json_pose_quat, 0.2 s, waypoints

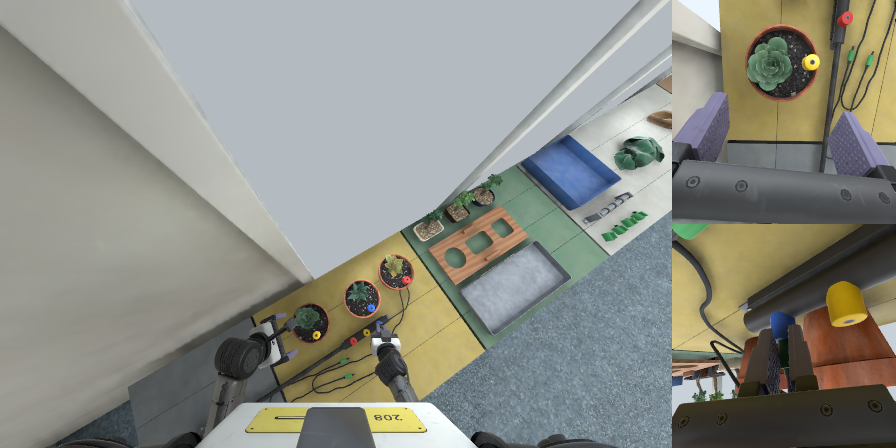R 150 -172 71, 58 0 -81, 1 100 0, 12. L 152 151 293, 17 -38 -91, -92 -39 -1, 94. Base. Head 0 69. Camera 216 0 1022, 36 0 -93, 0 -100 0
{"right": {"position": [0.150, -0.172, 0.071], "rotation": [0.305, 0.004, 0.952, 0.001], "gripper": 0.012}, "left": {"position": [0.152, 0.151, 0.293], "rotation": [0.114, 0.813, -0.541, 0.182], "gripper": 0.094}, "base": [0.000, 0.000, 0.000], "head": [-0.001, 1.199]}

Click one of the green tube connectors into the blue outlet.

{"right": {"position": [0.150, -0.173, 0.074], "rotation": [0.309, 0.002, 0.951, -0.003], "gripper": 0.044}, "left": {"position": [0.152, 0.150, 0.293]}}
